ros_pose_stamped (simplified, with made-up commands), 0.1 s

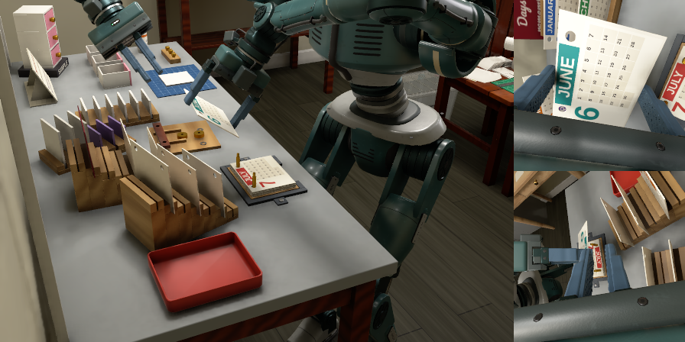R 495 -175 1068, -11 71 -69, 83 -32 -46, 16. L 404 -108 979, 52 -30 -80, -70 39 -60, 99. Base. Camera 1125 682 1464, -63 -59 -51, -68 73 0
right_pose: {position: {x: 0.4948, y: -0.1748, z: 1.0682}, orientation: {x: -0.800, y: -0.454, z: -0.140, w: 0.367}}
right_gripper: {position: 0.0164}
left_pose: {position: {x: 0.4038, y: -0.1084, z: 0.9787}, orientation: {x: -0.480, y: 0.819, z: -0.275, w: 0.154}}
left_gripper: {position: 0.0992}
base: {forward: 0.0000, left: 0.0000, turn_left: 0.000}

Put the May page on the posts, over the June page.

right_pose: {position: {x: 0.5310, y: -0.1540, z: 1.0519}, orientation: {x: -0.781, y: -0.513, z: -0.176, w: 0.311}}
left_pose: {position: {x: 0.3621, y: -0.0902, z: 0.9548}, orientation: {x: -0.504, y: 0.832, z: -0.202, w: 0.112}}
left_gripper: {position: 0.0934}
base: {forward: -0.0002, left: 0.0000, turn_left: 0.000}
